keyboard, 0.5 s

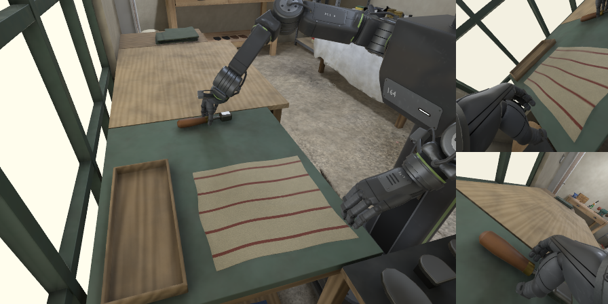R -76 504 846, -16 98 -6, -35 0 94, 49, tips 13 9 104, 18 70 106, 3 70 105, -10 71 102, -23 72 92. L 256 412 343, -2 100 7, 100 1 8, 44, tips 13 -11 104, 18 -68 106, 3 -68 105, -10 -69 102, -23 -70 92. Base. Camera 527, 0 61 79, 100 0 0

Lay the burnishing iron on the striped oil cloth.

R> f9
